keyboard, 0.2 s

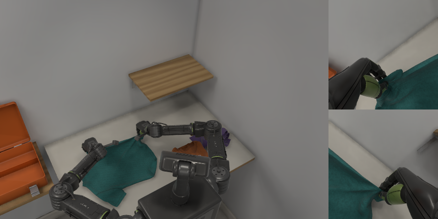R -81 1359 1179, -12 97 19, -54 -23 81, 0, tips 13 42 124, 20 53 126, 4 53 126, -13 47 122, -27 49 109. L -329 1347 1045, -12 97 20, 52 24 -82, 1, tips 16 -42 122, 21 -58 124, 4 -58 124, -13 -55 122, -28 -57 109. Base. Camera 1429, 3 70 72, 100 -5 0

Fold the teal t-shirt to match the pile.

R> d6 r2 s12 i2 j2 L> d8 r3 s17 i2 j1 x1
